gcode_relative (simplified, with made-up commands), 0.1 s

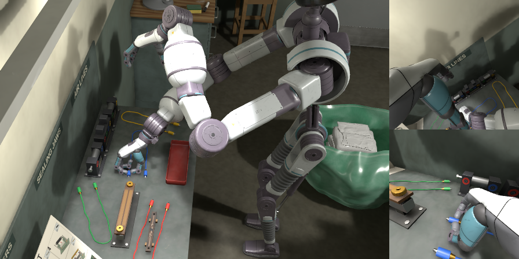R 710 338 -4, -8 43 -90, 98 19 0, 0, tips 26 44 130, 27 73 132, 8 54 89. L 654 174 483, 0 0 -100, -100 0 0, 119, tips 22 14 152, 30 -130 154, 6 -130 154. Base. Camera 327 1558 1464, 7 -73 -68, -99 -14 5

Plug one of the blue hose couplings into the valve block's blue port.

T1 M100 (thumb) 0.0 1.0 -0.3
T1 M100 (index) -0.1 -0.9 -0.1
T1 M100 (middle) 0.0 0.0 -1.1
